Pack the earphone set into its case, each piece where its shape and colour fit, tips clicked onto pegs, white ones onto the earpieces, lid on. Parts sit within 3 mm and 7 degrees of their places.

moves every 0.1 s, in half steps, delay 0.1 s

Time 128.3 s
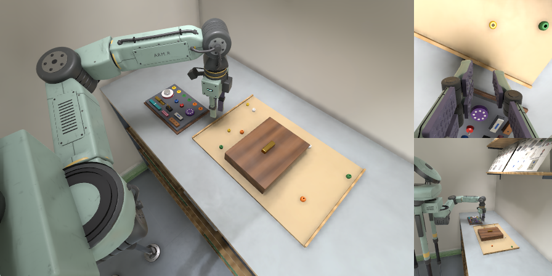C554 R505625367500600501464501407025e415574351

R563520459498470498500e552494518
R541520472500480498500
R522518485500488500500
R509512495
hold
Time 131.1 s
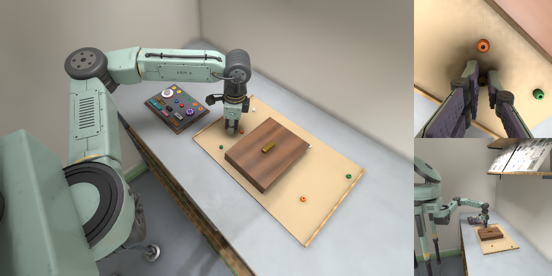C554 R517639359500600500483501401010e426577356

R498476502
R488466510
R478462523500498500500
R459466544e464482483
R442472564500496500500
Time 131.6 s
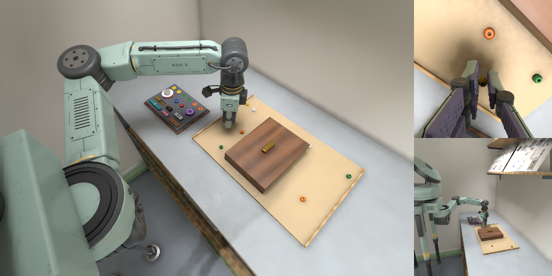C554 R512631365501600501484501401010e422574353

R431480573500494502500
R426486578500494502500e454504481
R426492576500494500500e457500479
R426494578500494500500e464504483
R426496578502494500500e470508485
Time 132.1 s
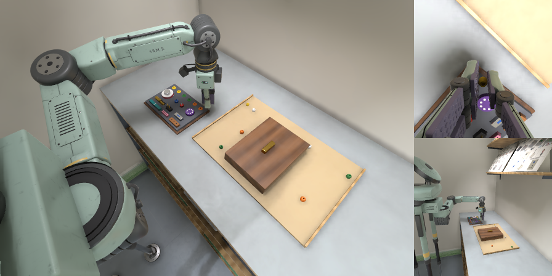C554 R495628383501600500489500401010e412574349

R426500578502494500500e477506489
R426504578502494500500e479504489
R426508578502494502500
R433514571502494502500
R445518559
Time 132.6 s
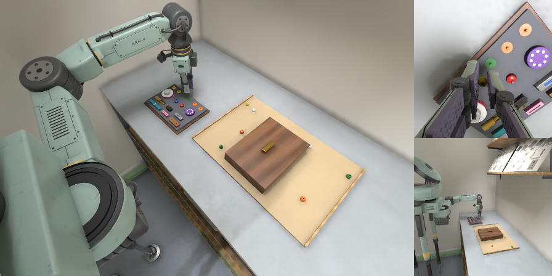C554 R474629405500600500494500400010e406577346

R459520543502498500500
R481518521502498500500e498504500
R493512509
hold
hold
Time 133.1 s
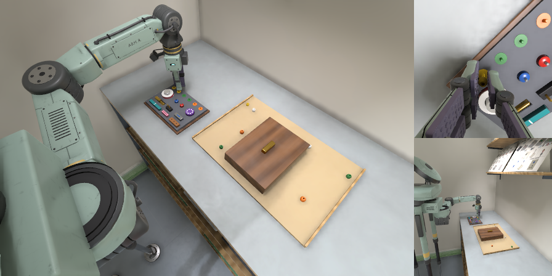C554 R468633411500600501496501400010e405579346

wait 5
R502504500
R500510500498500500500
R500516498
R500518500
R500520500
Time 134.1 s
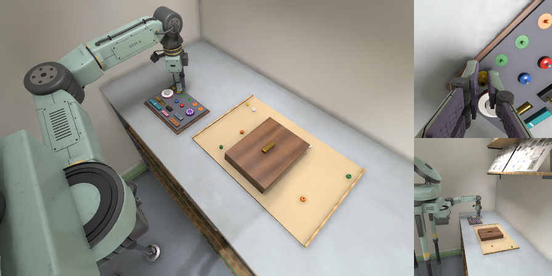C554 R468635411500600500496500400010e405581346

R500522500
R500522500
R500516500
R500504500
R500498500
